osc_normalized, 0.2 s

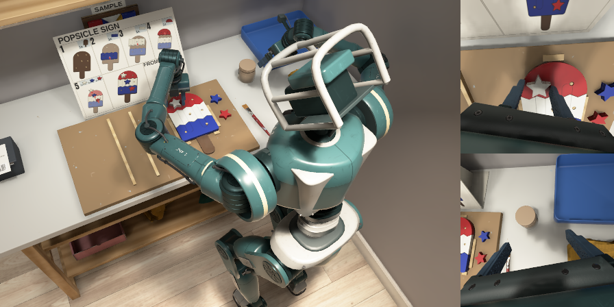R 479 -256 160, 50 5 -87, 9 -100 0, 110. L 576 110 51, 0 0 -100, -44 -90 0, 50. Base. Camera -318 565 1158, 44 -36 -82, -59 -81 4

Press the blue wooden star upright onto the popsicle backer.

[0.000, 0.000, 0.000, 0.000, 0.000, 0.000, -1.00, 0.001, 0.000, 0.007, 0.000, 0.000, 0.000, 0.09, 0.000, 0.000, 0.000]
